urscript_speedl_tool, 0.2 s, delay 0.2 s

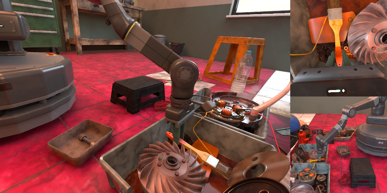R 131 319 409, 7 100 -6, -65 0 -76, 22. Camera 378, 2 39 92, 100 -5 0

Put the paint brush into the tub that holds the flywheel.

speedl(in_tool([0.000, 0.000, 0.000, 0.00, 0.00, -0.02]), a=5)
rq_move(180)
